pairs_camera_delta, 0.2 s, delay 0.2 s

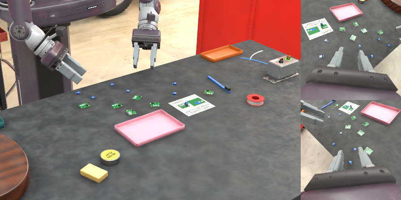R -225 -79 1506, 74 62 26, -9 47 -88, 46. L -22 -121 1595, -9 93 -37, -99 -7 7, 46. Camera 1585, 2 -88 -48

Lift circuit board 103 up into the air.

R: position x=+64 y=+25 z=-28 rotation rx=-0.8 ry=-15.1 rz=+3.1 | L: position x=+4 y=+3 z=-62 rotation rx=-4.8 ry=+6.7 rz=+5.0 grip=-3
